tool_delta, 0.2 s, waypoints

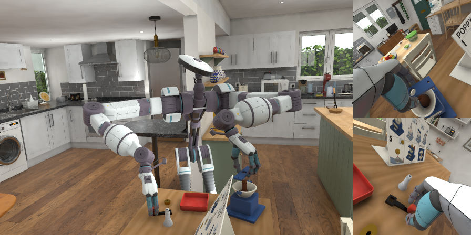R -144 659 1082, 1 100 1, 12 1 -99, 30, tips 22 33 153, 34 83 154, 9 83 154. L 281 490 1081, 0 100 1, -78 -1 63, 31, tips 21 -33 153, 33 -85 154, 9 -84 154. Base. Camera 691, -1 20 98, 100 5 0

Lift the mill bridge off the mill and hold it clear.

R500500497500500500501t500499500i500500500m500501500 L499499497500500531485t501483496i499509498m500509497 B500500500
